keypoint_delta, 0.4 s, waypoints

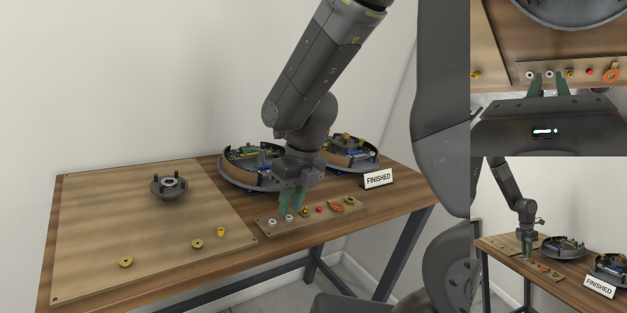R 154 352 494, 0 100 0, 88 0 47, 27. Base. Camera 386, 4 43 90, 100 -9 0

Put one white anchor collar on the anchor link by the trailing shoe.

R501519502499499499499499499 B500500500
